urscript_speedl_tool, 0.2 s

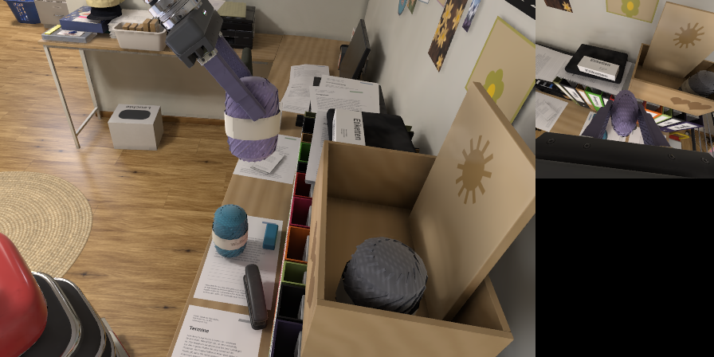R 1 276 530, 64 77 0, 1 -1 -100, 53. Camera 781, 5 64 77, 100 -7 0

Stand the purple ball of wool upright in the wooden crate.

speedl(in_tool([0.132, 0.180, -0.066, -0.17, 0.03, 0.19]), a=5)
rq_move(157)
